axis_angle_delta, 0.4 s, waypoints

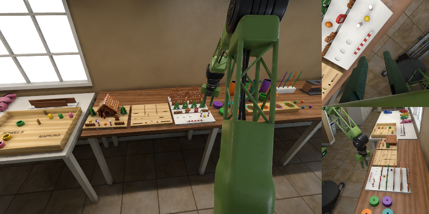R 808 -220 164, -1 0 -100, -59 -81 0, 32. Base. Camera 27 186 757, 80 -9 -60, -11 -99 0

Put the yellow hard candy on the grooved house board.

position: 6.0 -3.3 -12.0; rotation: 0.01 -0.01 -1.00 23.7
base: 0.0 0.0 0.0
